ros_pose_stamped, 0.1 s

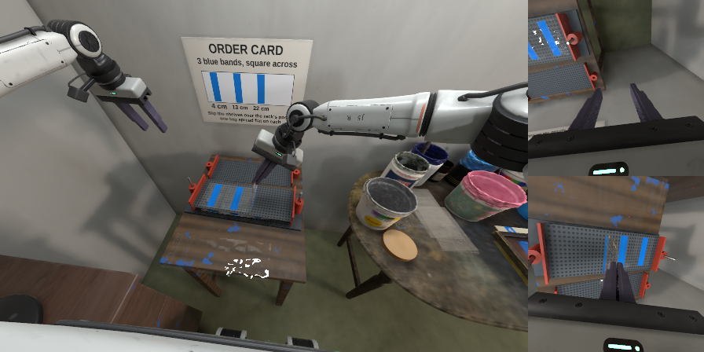R 526 68 165, 4 44 -90, 9 89 44, 2. L 634 428 269, 29 -2 -96, 7 100 0, 59. Base. Head 6 47. Camera 149 8 590, 68 7 -73, 10 -100 0
right_pose: {position: {x: 0.5260, y: 0.0678, z: 0.1649}, orientation: {x: 0.048, y: 0.973, z: 0.224, w: 0.009}}
right_gripper: {position: 0.0018}
left_pose: {position: {x: 0.6343, y: 0.4284, z: 0.2691}, orientation: {x: 0.035, y: 0.988, z: -0.006, w: 0.148}}
left_gripper: {position: 0.0591}
base: {forward: 0.0000, left: 0.0000, turn_left: 0.000}
head: {pan: 0.098, tilt: 0.821}

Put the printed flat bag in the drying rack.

right_pose: {position: {x: 0.5223, y: 0.0270, z: 0.1277}, orientation: {x: 0.048, y: 0.989, z: 0.142, w: 0.008}}
right_gripper: {position: 0.0056}
left_pose: {position: {x: 0.6343, y: 0.4288, z: 0.2689}, orientation: {x: 0.035, y: 0.988, z: -0.006, w: 0.148}}
head: {pan: 0.101, tilt: 0.820}
